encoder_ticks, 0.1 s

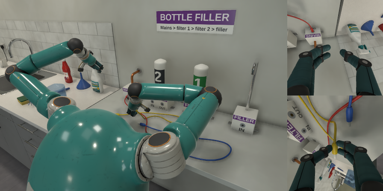R joints 110 33 -70 122 60 -79 -64, 402 128 87, 46 43 -78, -88 10 -46, 8, tips 0 -14 144, 12 11 146, -12 12 146. L joints 105 116 -52 128 88 -86 -50, 434 415 270, 65 25 -72, -9 96 25, 23, tips 0 21 146, 12 -19 147, -12 -20 147. Torso joints 439. Base. Camera -294 -436 628, 72 52 -46, 56 -83 -6
3298,2418,1252,3436,2728,1152,1322,8,0,-14,144,12,11,146,-12,12,146,3244,3371,1460,3503,3046,1071,1483,23,0,21,146,12,-19,147,-12,-20,147,439,0,0,2048

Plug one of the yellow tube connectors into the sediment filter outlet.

3235,2510,1273,3529,2636,1134,1465,0,0,18,124,12,-15,131,-12,-14,132,3243,3370,1460,3503,3045,1070,1484,23,0,22,146,12,-19,147,-12,-20,146,439,0,0,2048
